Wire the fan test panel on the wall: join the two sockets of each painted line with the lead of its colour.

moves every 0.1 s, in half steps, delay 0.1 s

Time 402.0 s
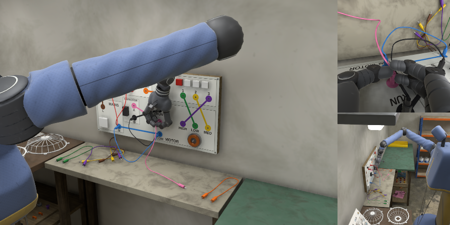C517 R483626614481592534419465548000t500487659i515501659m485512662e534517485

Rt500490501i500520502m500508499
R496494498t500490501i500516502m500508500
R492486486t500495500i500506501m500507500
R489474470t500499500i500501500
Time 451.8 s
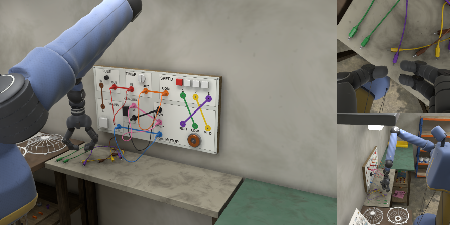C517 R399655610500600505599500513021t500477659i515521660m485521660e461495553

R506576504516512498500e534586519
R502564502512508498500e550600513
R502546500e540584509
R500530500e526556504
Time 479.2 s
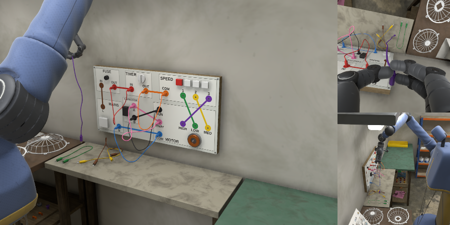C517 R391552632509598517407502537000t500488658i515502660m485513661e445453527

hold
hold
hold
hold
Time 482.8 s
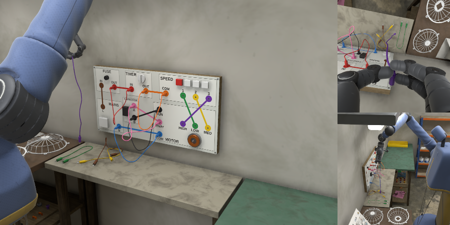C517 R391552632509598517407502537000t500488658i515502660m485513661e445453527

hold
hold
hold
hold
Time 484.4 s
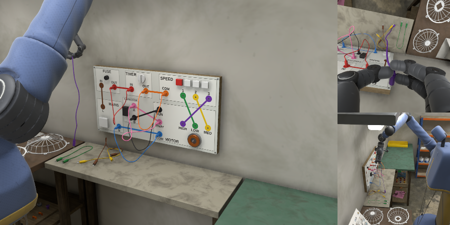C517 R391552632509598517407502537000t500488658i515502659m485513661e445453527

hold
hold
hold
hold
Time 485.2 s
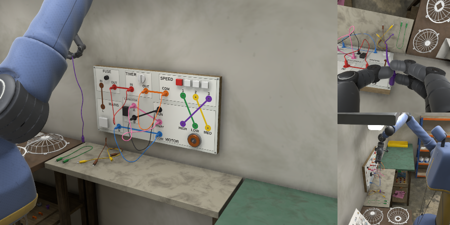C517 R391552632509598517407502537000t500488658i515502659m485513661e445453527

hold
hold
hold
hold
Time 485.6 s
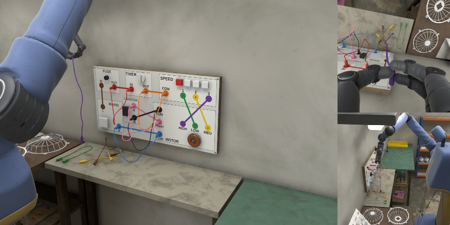C517 R391552632509598517407502537000t500488658i515502659m485513661e445453527

hold
hold
hold
hold
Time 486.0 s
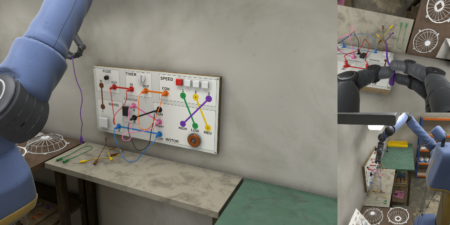C517 R391552632509598517407502537000t500488658i515502659m485513661e445453527

hold
hold
hold
hold
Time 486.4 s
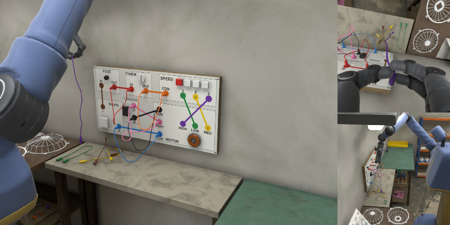C517 R391552632509598517407502537000t500488658i515502659m485513661e445453527

hold
hold
hold
hold
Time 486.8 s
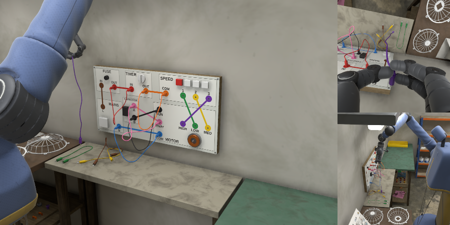C517 R391552632509598517407502537000t500488658i515502659m485513661e445453527

hold
hold
hold
hold
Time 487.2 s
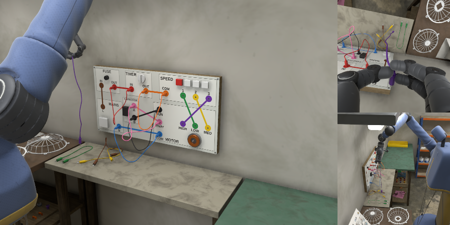C517 R391552632509598517407502537000t500488658i515502659m485513661e445453527

hold
hold
hold
R504498492
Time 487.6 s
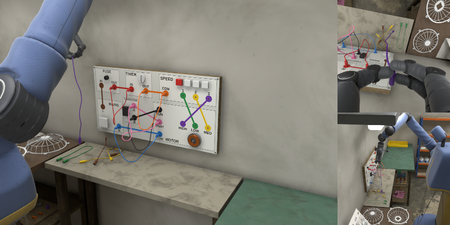C517 R391552632509598517407502537000t500488658i515502659m485513661e445453527

R512498482
R523498472
R529498463
R537498455e547494469
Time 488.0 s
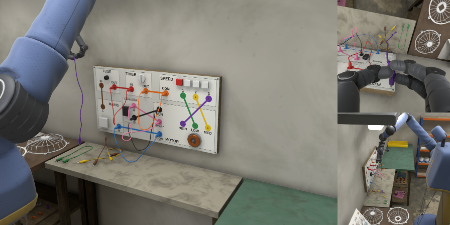C517 R395552628509598517407502537000t500488658i515502659m485513661e449452525

R543500447e555492461
R553500437e565494453
R563498429e571498445
R573498423t500513492i500490493m500486492e577500435
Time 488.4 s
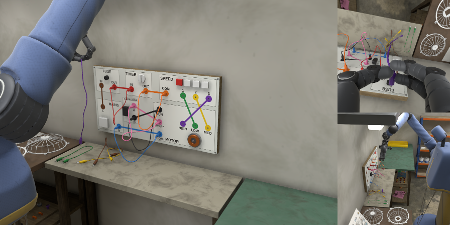C517 R407552616509598517407502537000t500488658i515502659m485513661e462450515

R582500420t500515490i500488492m500485491e581502428
R594500416t500517489i500486491m500483490e586506418
R604500414t500519487i500485490m500481489e588510408
R608500414t500521485i500484488m500479487e584514404
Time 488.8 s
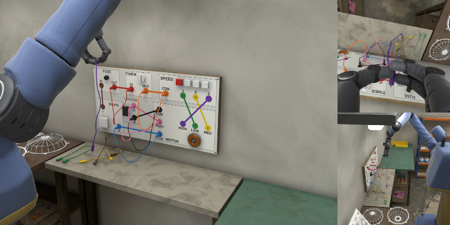C517 R427553597509598518407502537000t500488658i515500659m485512661e481450497

R610500418t500522484i500483488m500478487e580520402
R613500424500502498500e576524401
R615500428e570528401
R617500432498500498500e564532403
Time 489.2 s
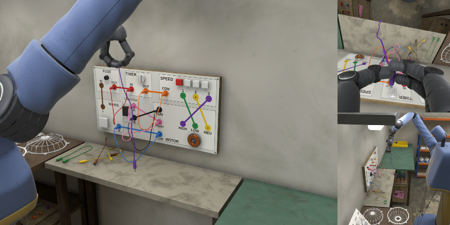C517 R453553580509598519407501538000t500489658i515499658m485513661e499454474

R621500436i500485489e558536407
R623500440e552538409
R625500444e548542413
R629500448e544544421
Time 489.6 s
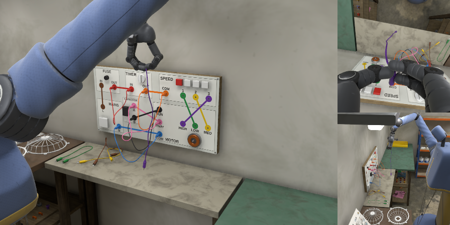C517 R480554566508598518407501537000t500489658i515499658m485513661e513462452

R631498451e537542427
R623498456e531540437
R613498464500502496500e525536448
R603498472e519530460
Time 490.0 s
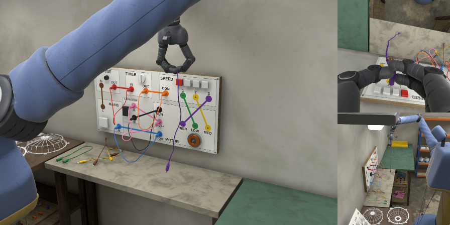C517 R508555556508598518407501537000t500489658i515499658m485512661e521471435

R592496476e515526470
R582496480e512524478
R572496483e510520484
R560496487e508514490
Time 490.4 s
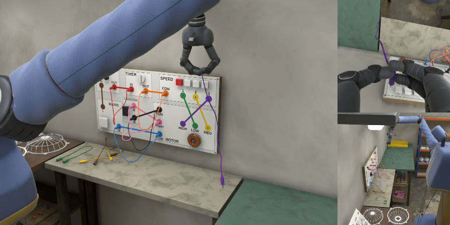C517 R531556550509598519407501537000t500489658i515499658m485512661e525478426

R546498491
R530514499t500521485i500486490m500479488
R518532506t500519487i500488491m500481489
R504556518t500516490i500490493m500483491
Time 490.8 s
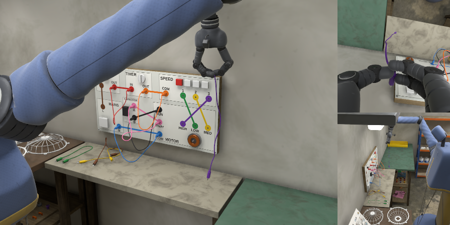C517 R539558549509598518407502538000t500489658i515499658m485512661e527480425

R490578526t500513492i500493495m500486493e518528524
R473598529t500511493i500494496m500487494e519532528
R457608527t500514491i500492494m500485492e523538528
R432602509t500516489i500490493m500483490e522538516
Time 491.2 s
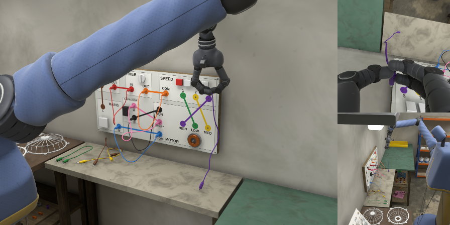C517 R534581556510598518407502538000t500489658i515499658m485513661e531487433

R408588490502502500500t500518488i500489492m500481489e518534506
R390576484502504500500t500520485i500487490m500479487e514528510
R388570494502504502500t500522483i500485488m500478486e509518528
R405568532502504502500e503508568
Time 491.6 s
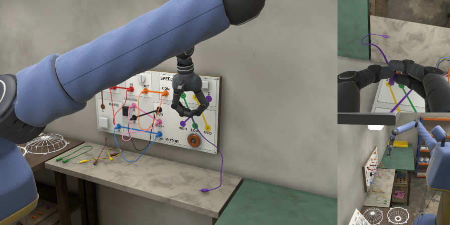C517 R516598554511598518408503540000t500489658i515499658m485513661e533491435

R427570575e496506608
R452568601500502502500i500485489e492512624
R474558610502504502500e488518620
R494544602e490522598
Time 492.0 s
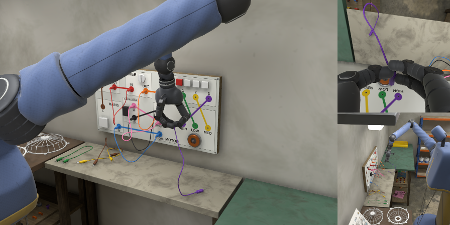C517 R502613571511598517409502542000t500489658i515498658m485513661e531491458

R508534584
R515520562e505538546
R515512540502500500500e513546526
R510504520t500521485i500486490m500479488e512534510
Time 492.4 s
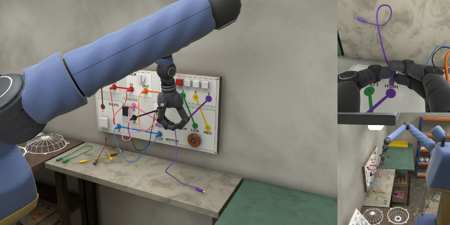C517 R504621588510598518410501543000t500489658i515498658m485513661e529496476

Rt500519487i500488491m500481489
Rt500516489i500490493m500483491
Rt500513492i500493495m500486493
Rt500510494i500495497m500488494
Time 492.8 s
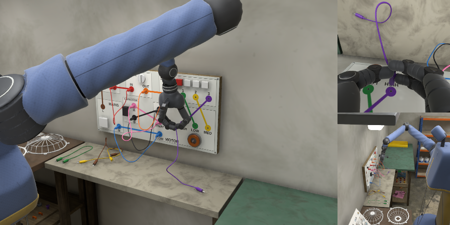C517 R505621589510598518410501543000t500489658i515498658m485513661e530499478

hold
R500496502
R500496502
hold
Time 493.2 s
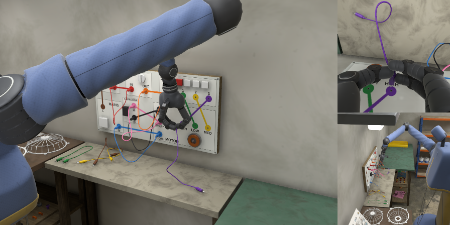C517 R505621590510598518410501543000t500489658i515498658m485513661e530499478

hold
hold
R504498512500496500500
R510500524498494500500
R508504522
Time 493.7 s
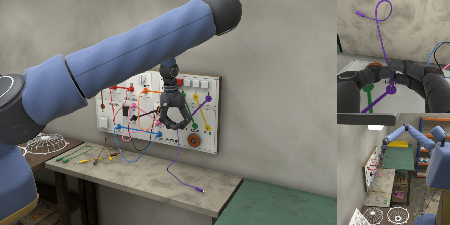C517 R506621591510598518409501542000t500489658i515498658m485513661e530500479

R504506516
R502504508
R500502506502500498500
R500502506
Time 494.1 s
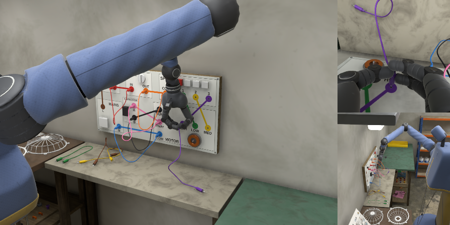C517 R508623595510598518409502541000t500489658i515498658m485513661e529501482

R500500506
hold
hold
hold
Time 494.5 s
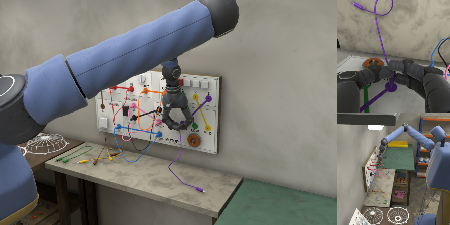C517 R509624596510598518409502541000t500489658i515498658m485513661e529501483

hold
hold
R496496500
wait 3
R498496500
R498496502
R498496504
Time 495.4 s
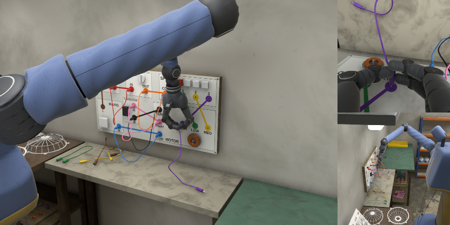C517 R509623596510598518409502541000t500489658i515498658m485513661e529501483

R500496506
R504496510t500512493i500494496m500487493
R506498514t500514491i500493495m500485492
R506498516t500516489i500491493m500483490
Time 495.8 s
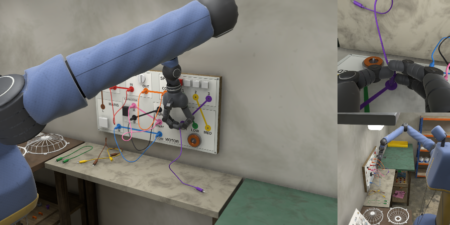C517 R509623598510598518409502541000t500489658i515498658m485513661e529502484

R506496518500500500500t500518487i500489492m500481489
R506496516t500520485i500487490m500479487
Rt500522483i500486489m500477486
hold
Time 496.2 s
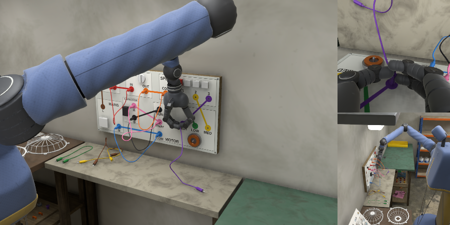C517 R510623598510598518409502541000t500489658i515498658m485513661e529502485

hold
hold
hold
hold
